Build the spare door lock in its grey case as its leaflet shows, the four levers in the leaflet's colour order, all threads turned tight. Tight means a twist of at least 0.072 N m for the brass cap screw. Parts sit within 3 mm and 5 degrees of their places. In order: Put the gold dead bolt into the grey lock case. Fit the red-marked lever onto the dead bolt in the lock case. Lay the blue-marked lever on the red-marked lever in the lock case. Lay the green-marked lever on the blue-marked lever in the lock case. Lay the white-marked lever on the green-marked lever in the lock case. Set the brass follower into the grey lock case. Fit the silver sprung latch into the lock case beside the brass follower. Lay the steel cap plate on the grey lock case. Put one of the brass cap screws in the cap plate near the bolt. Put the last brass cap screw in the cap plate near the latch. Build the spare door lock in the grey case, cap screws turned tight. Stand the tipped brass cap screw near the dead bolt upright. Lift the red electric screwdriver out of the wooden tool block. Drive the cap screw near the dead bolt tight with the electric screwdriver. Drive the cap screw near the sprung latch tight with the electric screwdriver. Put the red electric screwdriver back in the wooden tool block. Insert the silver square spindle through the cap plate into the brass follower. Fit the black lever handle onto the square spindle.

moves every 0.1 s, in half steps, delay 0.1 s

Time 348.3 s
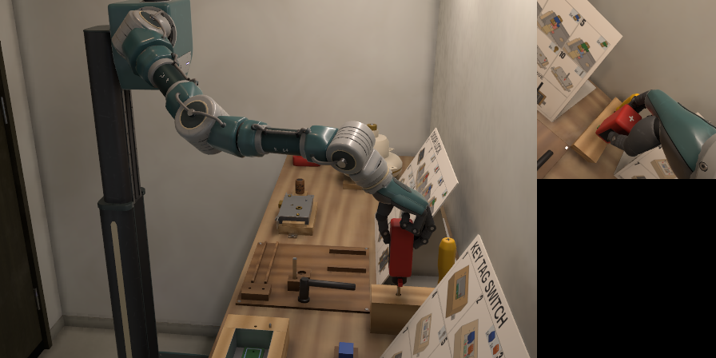C520 R562621508502600504600498505035t529522624i522572625m506570625r490543556l478542551e467573546

Rt500499500i500502500m500502500
Rt500499500i500503500m500502500
Rt500498500i500503500m500503500
Rt494492500i500508500m500508500r500498503l500499503
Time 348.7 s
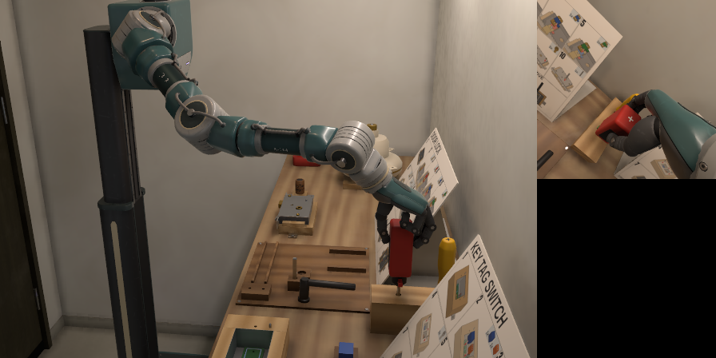C520 R562620509502600504600498505040t529519624i522575625m506572625r490543556l478542551e467573546

Rt490490500i501510500m500511500r500499503
Rt489492500i501507500r500498506l501498506
Rt492496500l501499503
Rt495499500i501500500
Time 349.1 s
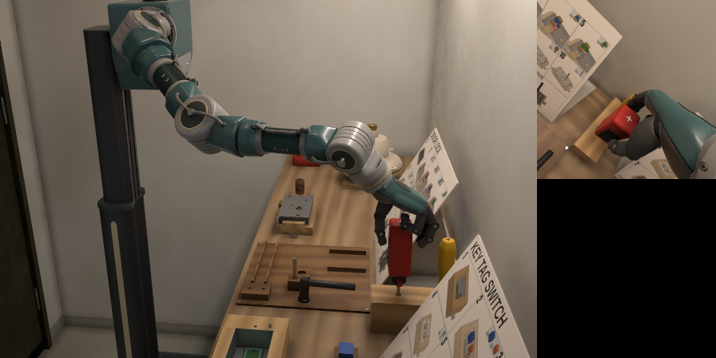C520 R562621509502600504600498505058t521510624i523584626m506582625r490542560l478540554e467573546

Rr500500502l500500502
Rt498500500r500500502
Rr500500502
R498488504r500500502l500500502
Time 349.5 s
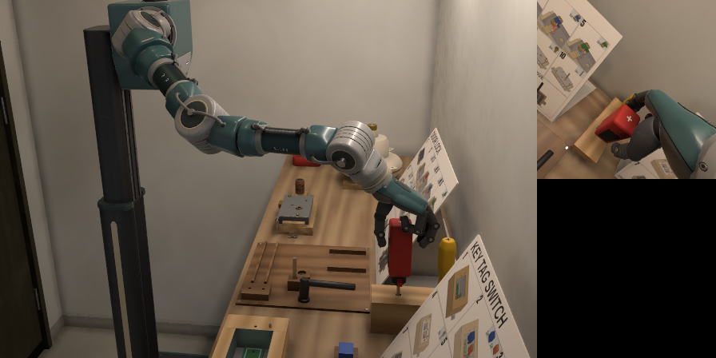C520 R562621509502600504600498505060t516509624i524584626m506584625r490541564l478540557e467573546

R498468504
R497446502
R495434503r500499501l501500501
R495432503
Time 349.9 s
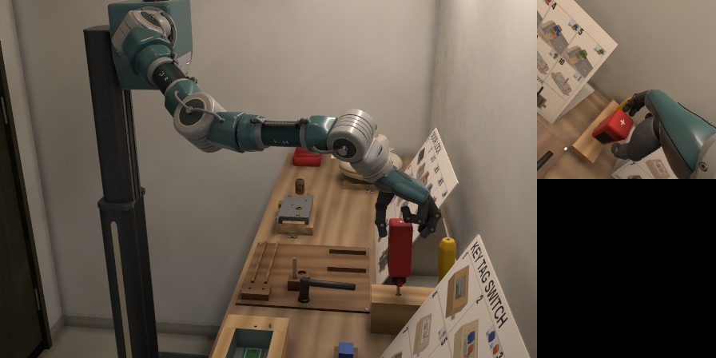C520 R562614508502600504600498505060t515509624i524584626m506584625r490541565l478539559e467572545

R498436504
R498450504
R498474504
hold
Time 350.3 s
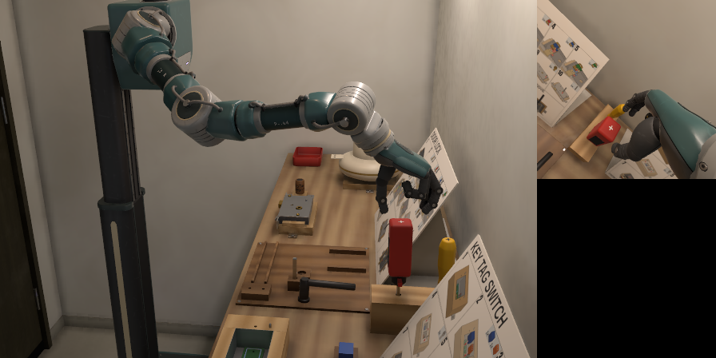C520 R562603509502600504600498505060t515509624i524584626m506584625r490540566l479539560e466568543

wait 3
Ri500501500
Rt500495501i498507501m500490497
Rt500488501i495514501m499470481
Rt500482499i494515499m500463462
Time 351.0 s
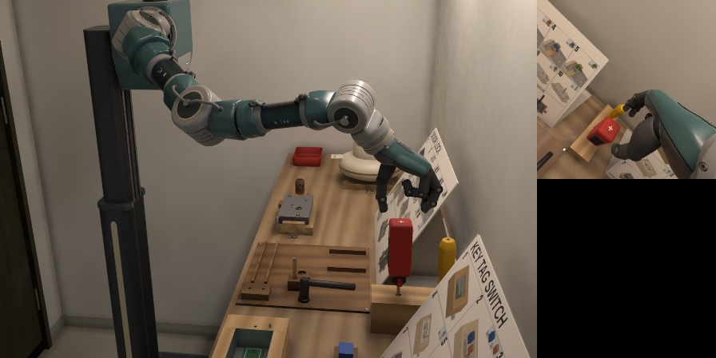C520 R562603509502600504600498505062t515506625i523589626m506578624r490540566l479539560e466568543

Rt500484498i494514497m501471458
Ri496507497
hold
Rm500499494
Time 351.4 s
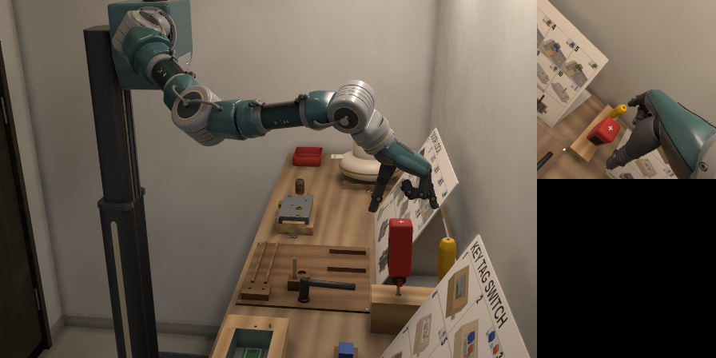C520 R562603509502600504600498505070t515488623i516604624m506543580r490540566l479539560e466568543

Rm500500495
Rm500501496
hold
hold
B500502500
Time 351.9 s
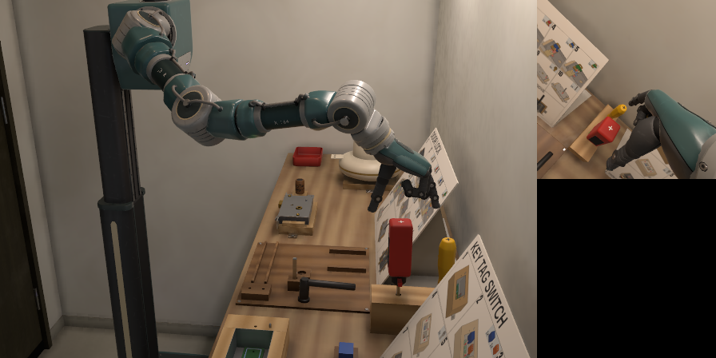C520 R562603509502600504600498505071t515488623i516605623m506544574r490540566l479539560e466568543

B499509500
B498522500
B497537500
B496551500
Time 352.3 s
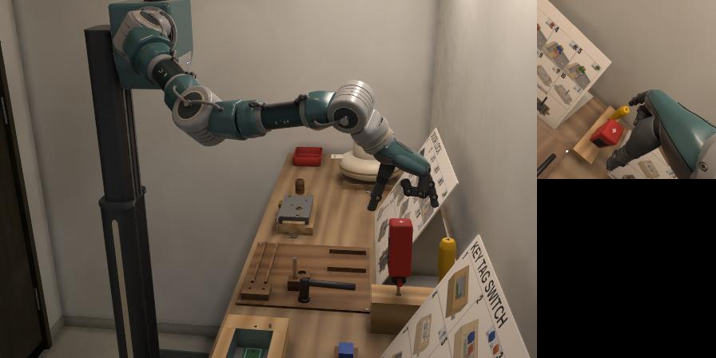C520 R562603513502600504600498505071t515488623i516605623m506544574r490540566l479539560e466568546

B494560499
B494565499
B494566499
B494563500
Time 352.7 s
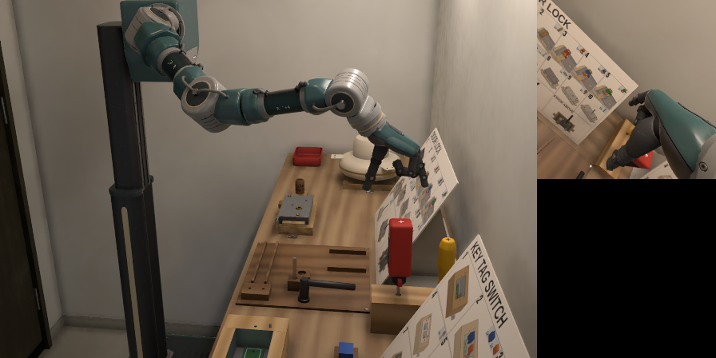C520 R564602539502600503600498505071t515488623i516605623m506544574r490540566l479539560e467568569

B494557500
B496549500
B497538499
B498524499
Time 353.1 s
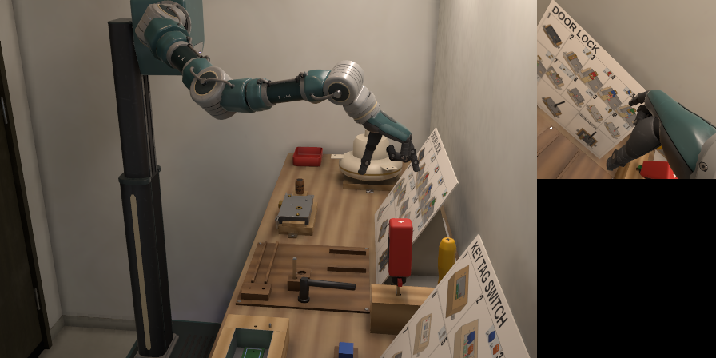C520 R565602561502600504600498505071t515488623i516605623m506544574r490540566l479539560e469567593

hold
hold
hold
hold
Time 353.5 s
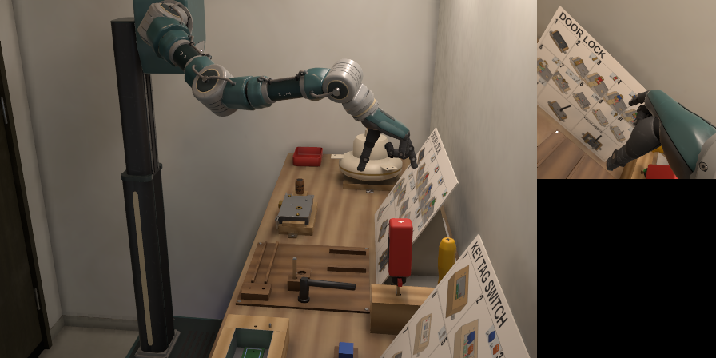C520 R565603564502600504600498505071t515488623i516605623m506544574r490540566l479539560e469567599

hold
hold
hold
hold
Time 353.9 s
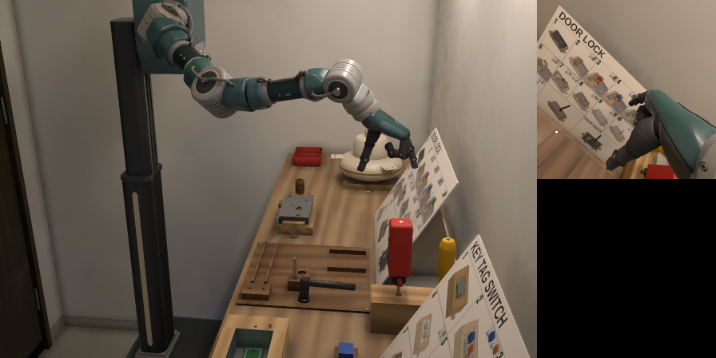C520 R565602564502600503600498505071t515488623i516605623m506544574r490540566l479539560e469568599

hold
hold
hold
hold
hold
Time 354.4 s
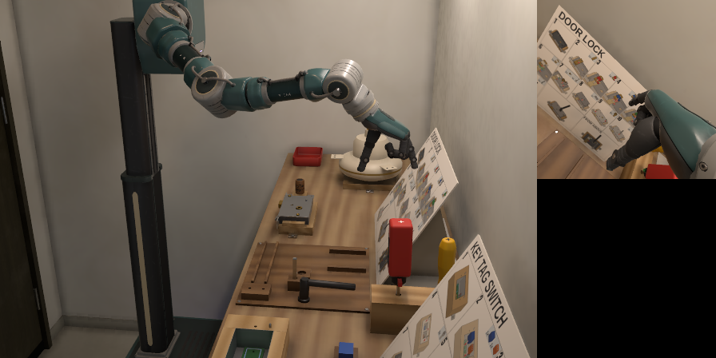C520 R565603564502600504600498505071t515488623i516605623m506544574r490540566l479539560e469568599

hold
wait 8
R483480498499502498500t500503501i499490502
R466468494496504498500t500508501i499484502
R440480484495506496500t500511501i500483501
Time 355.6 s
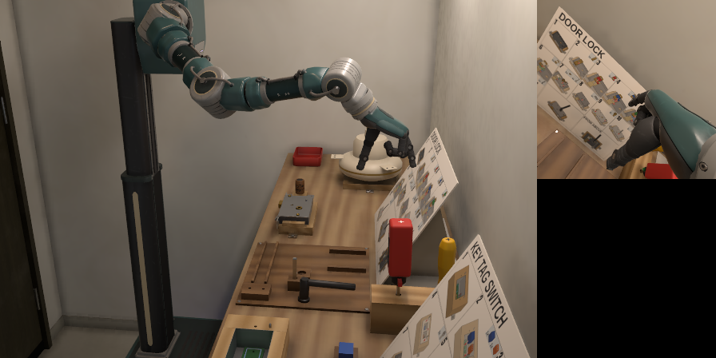C520 R563600564502600503600497504068t515489623i515600625m506544574r490540566l479539560e468568598

R422510478494508497500t500512500i500487500
R412538472494510497500t500511500i500488500
R415554473495510496500t500512500i500487500
R416562475495508496500t500514500i500488500
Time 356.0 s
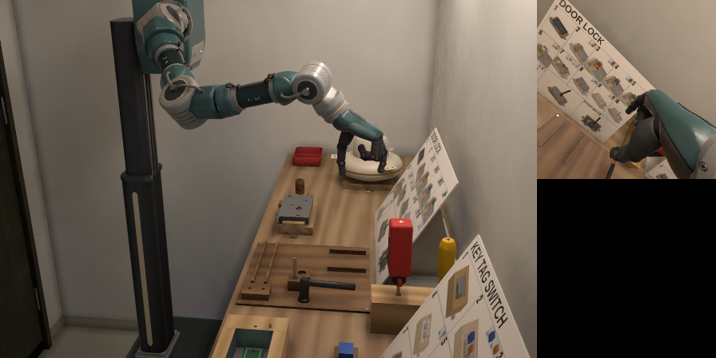C520 R548604558505600498600495498044t515504624i515582625m506544574r490540566l479539560e451572592

R419562475496508498500t500512500i500488500
R419562475498508501500t500511500i500495500
R420564474503508505500t500509500i500495500
R421566472503508505500t500509500i500496500
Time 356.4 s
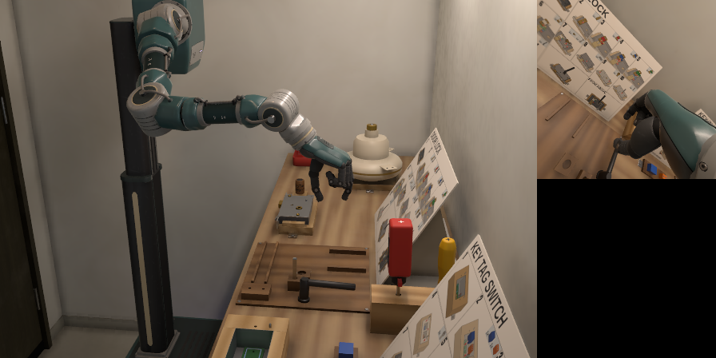C520 R532617552506600496600494493024t515518624i515570625m506544574r490540566l479539560e433575590

R422568473503508505500t500501500
R430572478503508505500t501511498i502485497m500500498r500500498l500500498
R441574481503506505500t500503500i500499500m499500500r501500500l500499500
R455570487503504505500t501508499i501494499m500500499r500500499
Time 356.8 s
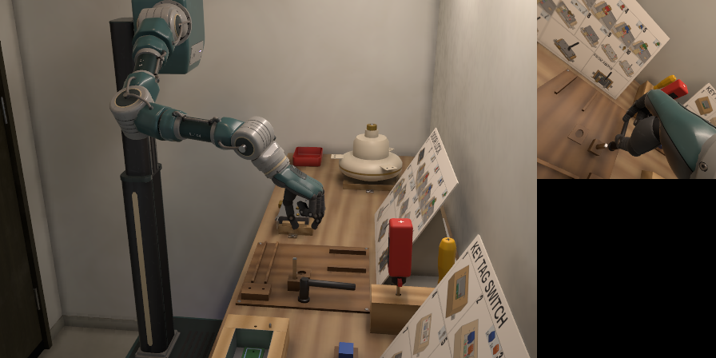C520 R517631547502600499599498487011t515526624i516561624m506544573r490540565l479539559e422577591

R467556491t500499501i499507502m500500501r500500501l500500501
R482532497
Rt499498501i499505501
hold
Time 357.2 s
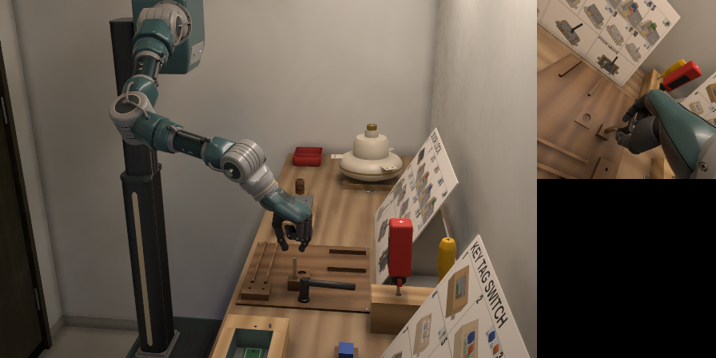C520 R512642545501600500599499486011t516528624i516565626m506544574r490540566l478539560e421581593

R498496504
hold
R498508504503500501500
R499526505508500502500
R501536506508500502500
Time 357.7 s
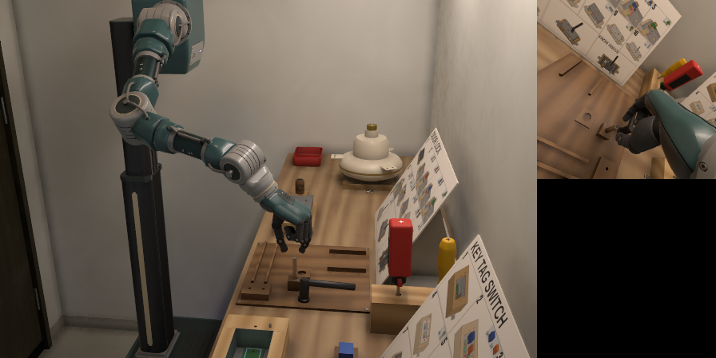C520 R512643545500600501599500486012t515527625i515566626m506544574r490540566l478539560e421581593

R500534504
R498526504
hold
hold
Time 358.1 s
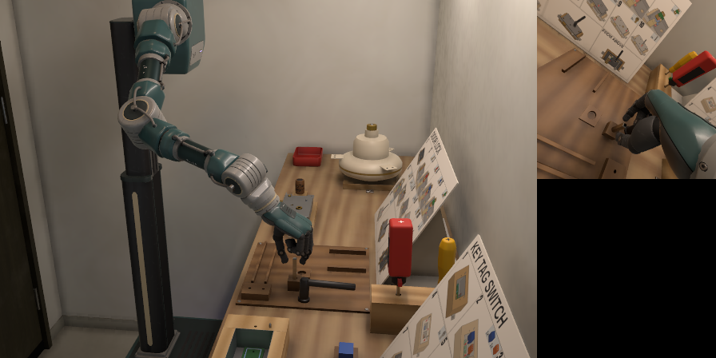C520 R512649545499600504599501486012t515527625i515566626m506544574r490540566l478539560e425584595

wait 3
R499498503
hold
R499498503
hold
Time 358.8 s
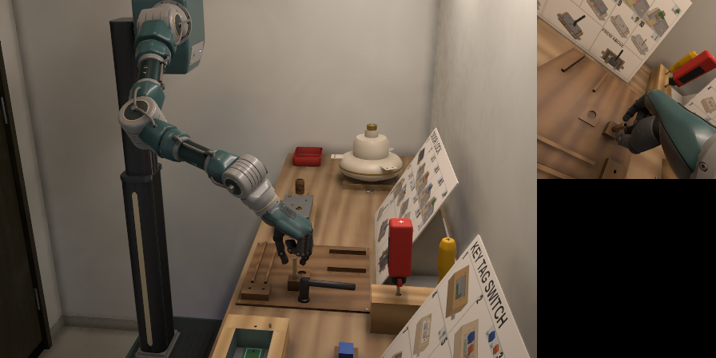C520 R512649545499600504599501486012t515527625i515566626m506544574r490540566l478539560e426584595

hold
Rt500505500i500496500
Rt500507500i500494500
Rt500507500i500494500
Rt500506500i501493500
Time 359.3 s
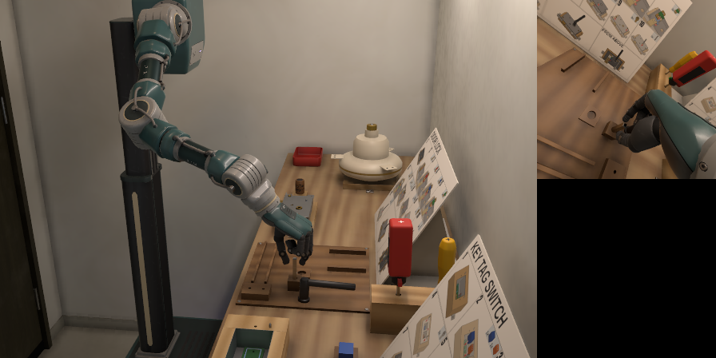C520 R513649545499600504599501486008t515531625i515563626m506544574r490540566l478539560e426584595

Rt500506500i501493500
Rt500506500i501493500
Rt500503499
Rt501506497i501492497m500500499r500500499l500500499
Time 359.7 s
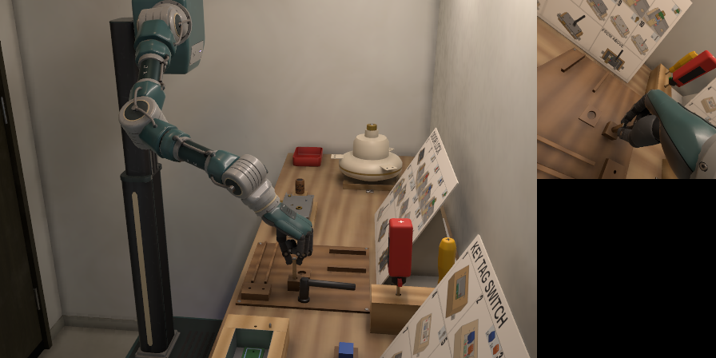C520 R513649545499600504599501486000t515537625i516557627m506544574r490540566l478539560e426584595

Rt501512495i502487494m500500497r500500497l501500497
Rt502516494i503485493
Rm500500497r500500497
Rm500500497r500500497l501500497
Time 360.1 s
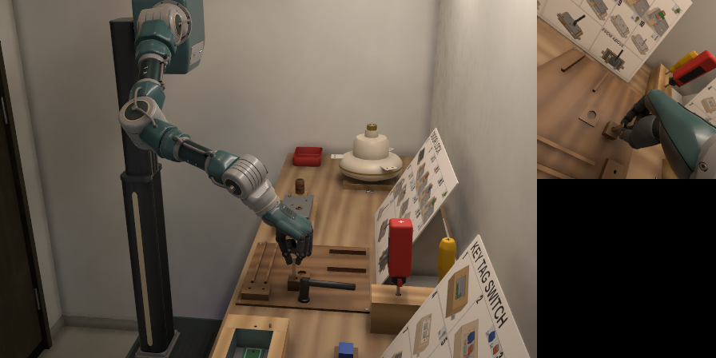C520 R513650545499600504599501486000t515537624i516555625m506544572r490540564l479539557e426584595

Rm500500497
Rm500500497r500500497
Rm500500497r500500497l500500498
hold
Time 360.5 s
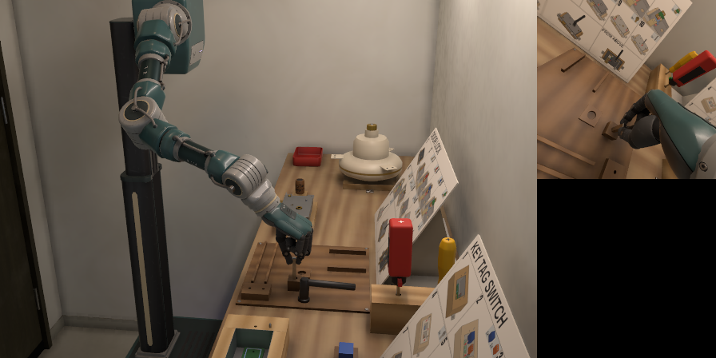C520 R513649545499600504599501486000t515537624i518555626m506544568r490540561l479539555e426584595

R497492502m500500497r500501497l500501498
R498484504
R498476504
R498470504t503515495m500501498r499501499l500501499
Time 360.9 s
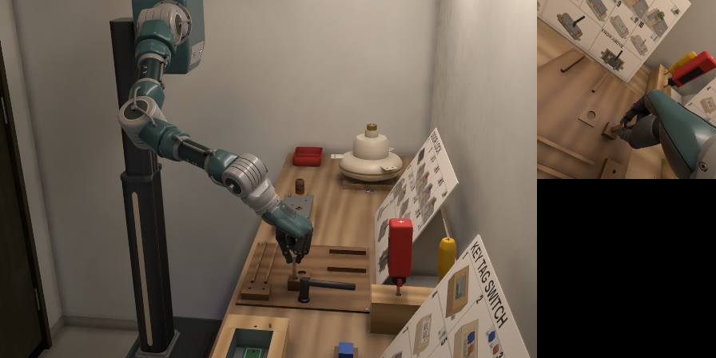C520 R513648545499600504599501486000t515537624i518555626m506544565r490540557l479540552e425584595

R498464501
R498462501
R498462513r500502499l500501499
R500458528
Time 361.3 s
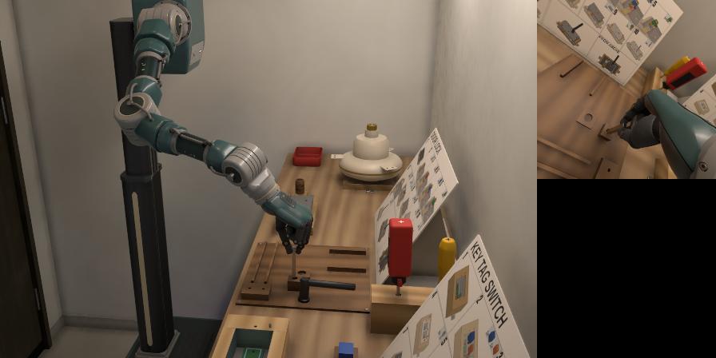C520 R513642545499600504599501486000t515537624i518555626m506545563r490541557l479541551e423581593

R501454553
R501460582e457478493
R503468605
R505476617499500498500
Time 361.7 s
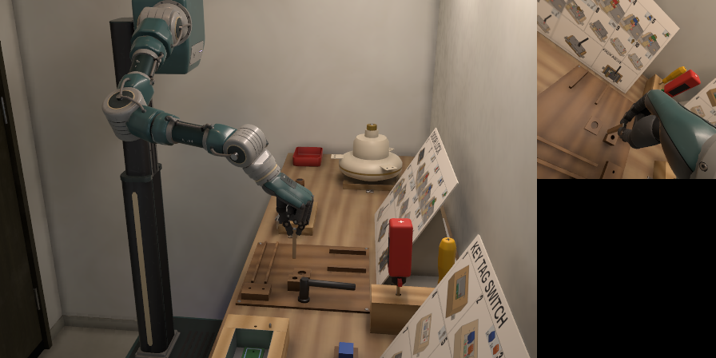C520 R513634554499600503599501486000t515537624i518555626m506545563r490543556l478542551e416577592

R507482621
R507486621t504515495
R506488622500500500500
R506490622498500501500
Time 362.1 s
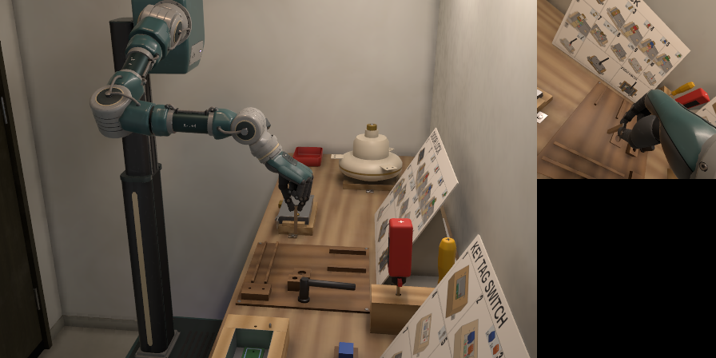C520 R515630578500600502599501486000t515537624i518555626m506545563r490543556l478542551e410577593

R506492622
R506494622499500498500
R506496622499500498500
R506498622
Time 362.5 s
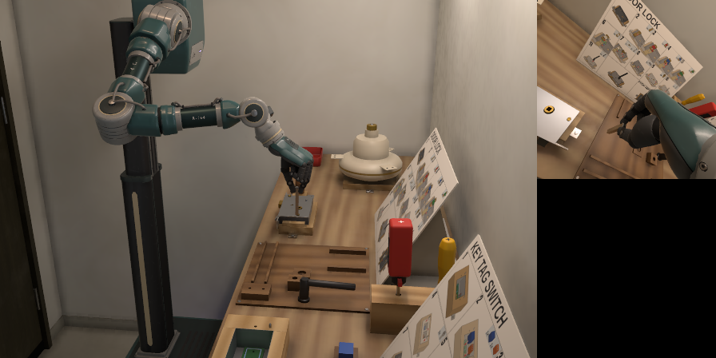C520 R516629602499600501599501485000t516537624i518555626m506545563r490543556l478542551e410583596

R507504616
R505516608
R503524589
R502530563
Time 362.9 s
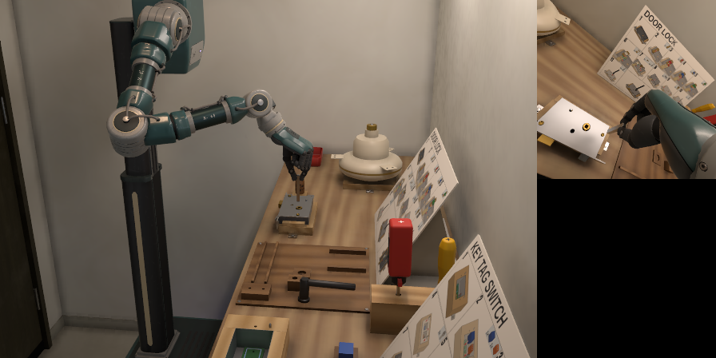C520 R518630625499600500599501485000t516537624i518555626m506545563r490543556l478542551e415593603

R500524537
R498514517
hold
hold
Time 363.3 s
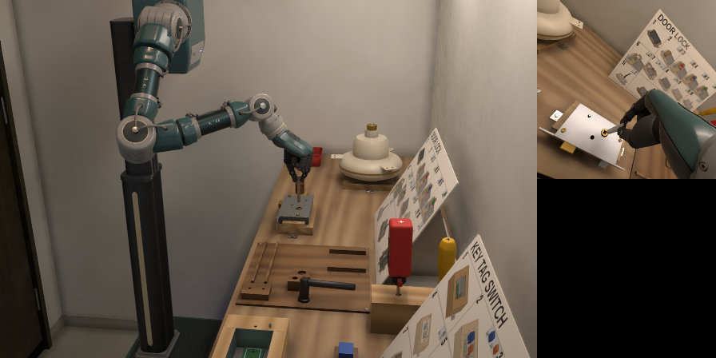C520 R518635633499600500599501485000t516537624i518555626m506545563r490543556l478542551e417599608

R498498501497500499500
hold
hold
R498508504503512501500
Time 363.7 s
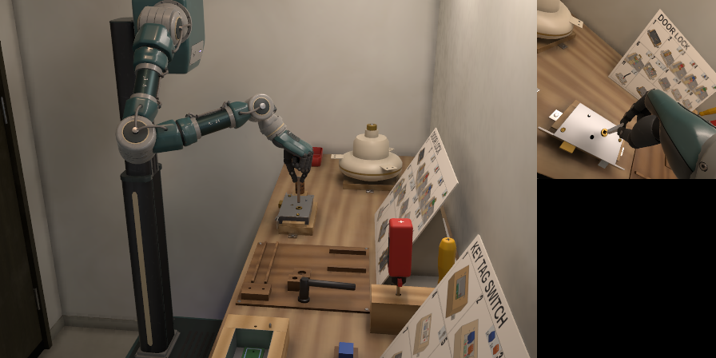C520 R518635633500600499599500485000t516537624i518555626m506545563r490543556l478542551e417599608

R499516503506522499500
R500516504504520500500
R499510503
R499508503
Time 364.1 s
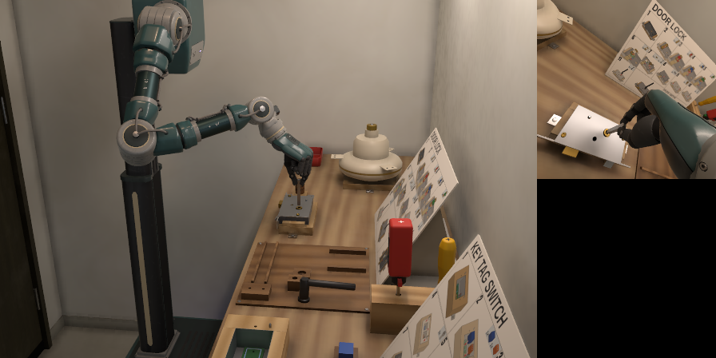C520 R518638634500600502597501475000t516537624i518555626m506545563r490543556l478542551e417602612

R497510502
R497508502
R499506503
R499504503
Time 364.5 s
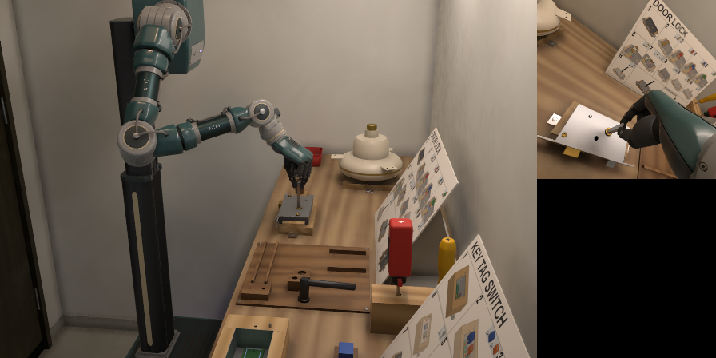C520 R518640634499600502597501474000t516537624i518555626m506545563r490543556l478542551e416603613

hold
hold
hold
R498504501503500501500
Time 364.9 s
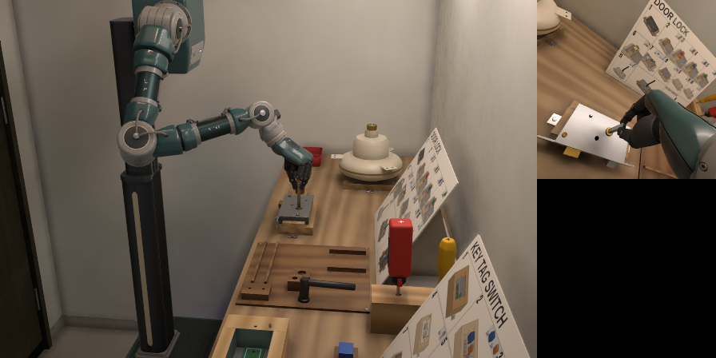C520 R518640634499600502597501474000t516537624i518555626m506545563r490543556l478542551e416603613

R500512500505500501500t504515495i501486495
R500520500
R498524501
R498524504
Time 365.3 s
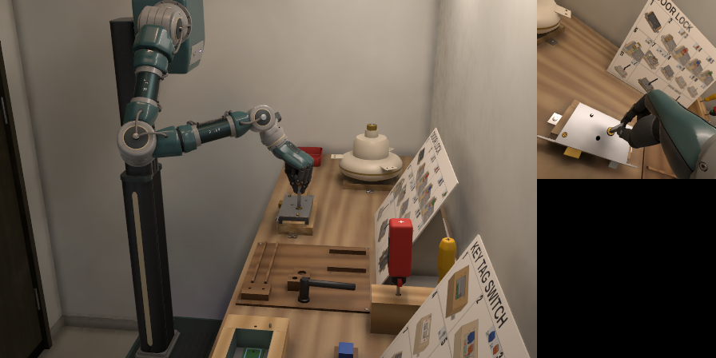C520 R519643633499600505597502474000t517538624i516556626m506545563r490543556l478542551e416603613

R498524504
R498520504
R498516504
R498512501
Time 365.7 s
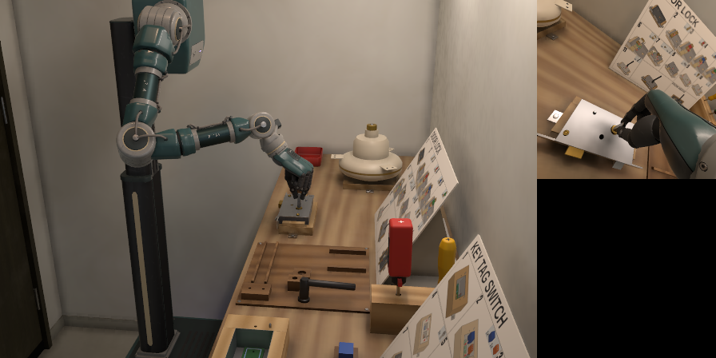C520 R518648634499600505597502474000t517538624i516556626m506545563r490543556l478542551e415604615

R498508501
R499504503
Rt501514495i502485494
hold
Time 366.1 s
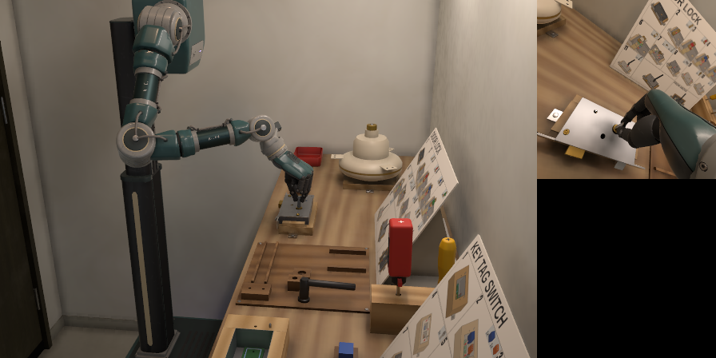C520 R519650634499600505597502474000t518538624i516555626m506545563r490543556l478542551e415604615

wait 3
R498500501
hold
hold
Rt500507498i501493498
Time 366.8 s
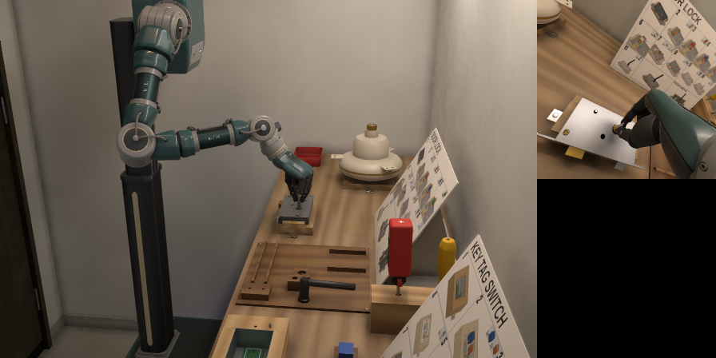C520 R519650633499600505597502474000t517538624i516555626m506545563r490543556l478542551e415604615

Rt500501500i500499500
Rt500499500i500501500
Rt500498500i500501500
Ri500502499
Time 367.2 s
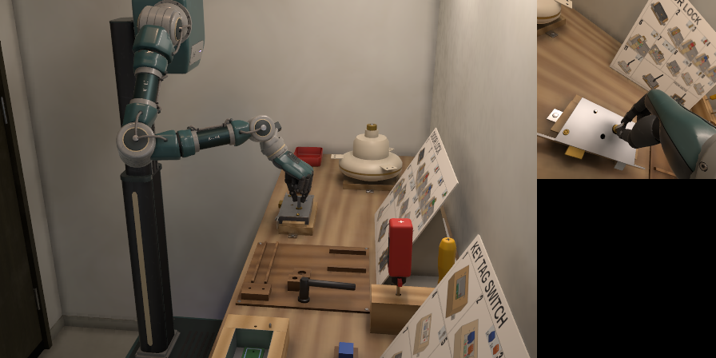C520 R519650633499600505597502474000t517536625i516557626m506545563r490543556l478542551e415604615

Rt500498500i499503500
Rt500492499i499510499m500498503r500499504l500499503
Rt499492500i499508500m500498505
Rt499495500m500499507r500498507l501498506
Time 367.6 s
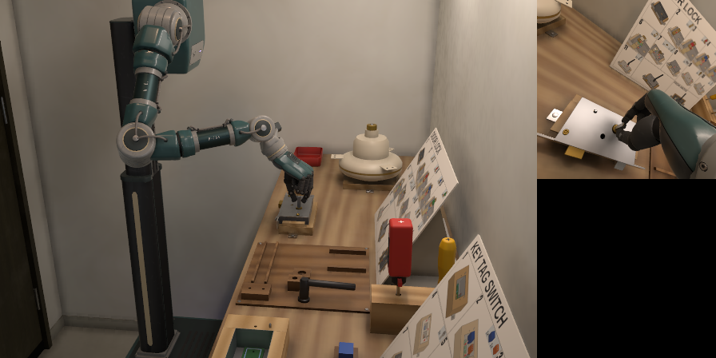C520 R519650633499600505597502474007t517531624i515562625m506544565r490542558l478541552e415604615

Rm500501505l500499503
Rm500500503r500500504l500500503
Rm500500502r500500502l500500502
R498484504i500499500m500500502r500500502
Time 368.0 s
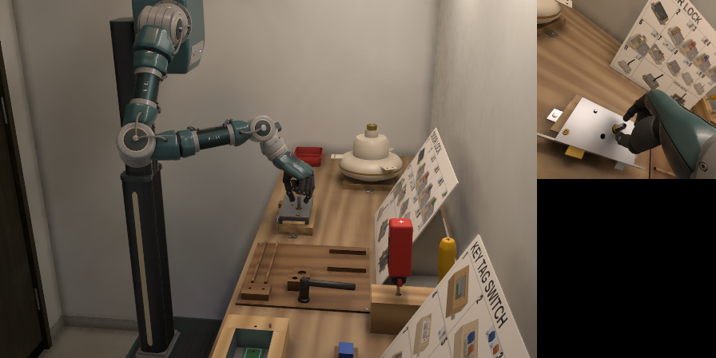C520 R519650633499600505597502474012t516528625i515566626m507543570r490541564l478540557e415604615

R498456504m500500502
R498448501m500500502r500500502l500500501
R498468501m500500502
hold
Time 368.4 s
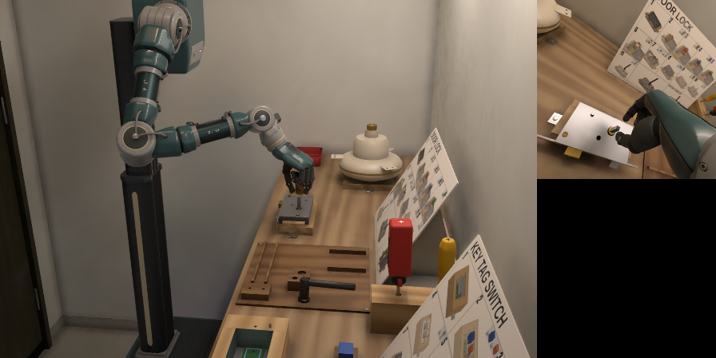C520 R518643633499600505597502474011t516528625i515565626m507543573r490541566l478540558e416603613

R499498503
Rr500499500l501499501
hold
Rt499496501i500506501m499500505
Rt499484502i499519502m499505522
Rt499471501i505531501m497526543
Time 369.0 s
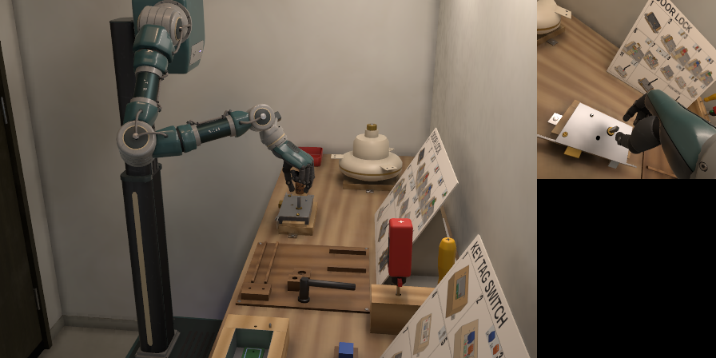C520 R518642633499600505597502474014t515526625i515568626m506543576r490540566l479539560e416603613

Rt500466498i506531498m499549546
Rt501473496i506522496m500556529
Ri505511497m503537511
Rm502521500
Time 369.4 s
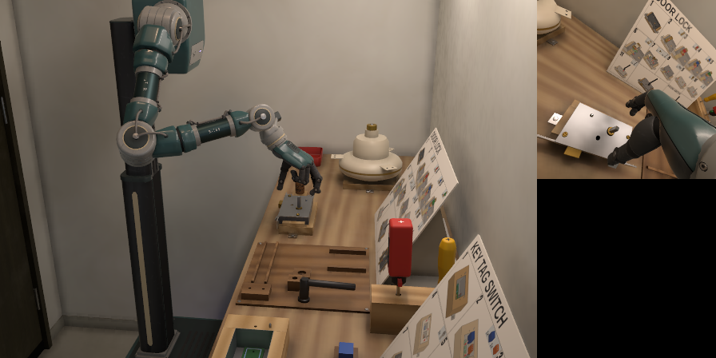C520 R518642633499600505597502474090t515491624i521600626m505594626r490540566l479539560e416603613

Rm501508499
hold
hold
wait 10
R498482489498506497500t499508502i501498501m500498500
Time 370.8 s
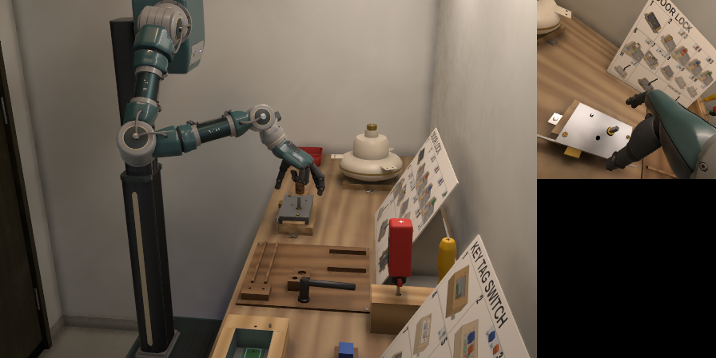C520 R518642633499600505597502474096t516487623i523604625m506606625r490540566l479539560e416603613

R497466474495514491500t499514502i501492501m500492500
R496462456494522485500t499517501i500488500m500488500
R494470446493528483500t500513500i500489500m500488500
R493480437492532482500t500510499i500491499m500488500
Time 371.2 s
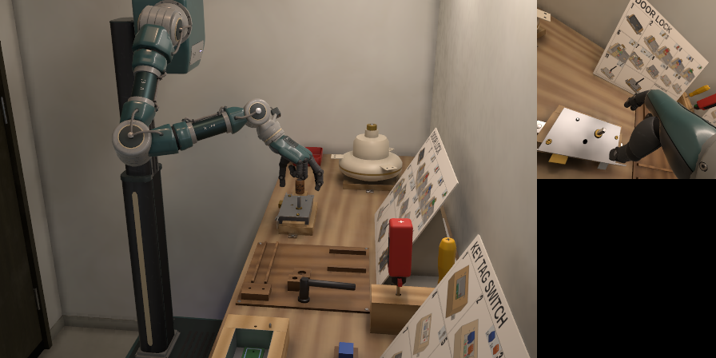C520 R518637627506600501593495464078t515502625i524594626m506597625r490540566l479539560e413602613

R495488431492534482500t500511500i500489500m500488500
R496496429492534482500t500509500i500488500m500488500
R495502424493534483500t500507500i500488500m500488500e480510521
R495504424493534483500i500495500m500494500e487512521
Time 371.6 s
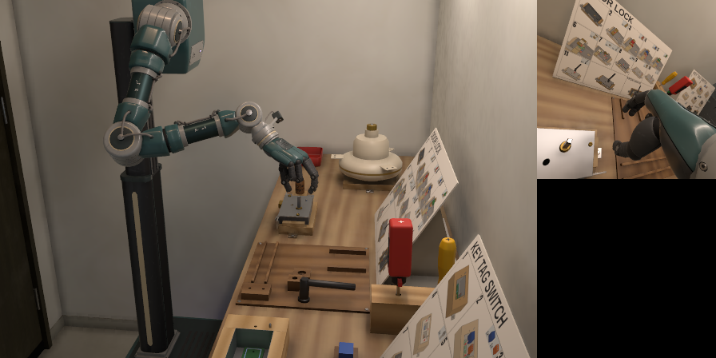C520 R518635612518598493581481444053t515514624i524581625m506582625r490540566l479539560e408604617

R496504421493534483500t500503500i500495500m500495500
R497504423493536483500t500503500m500496500
R498506425491536484500t500499500i500499500m501500500
R496506426491536484500t501507499i500496499m500496499r500500499l500500499
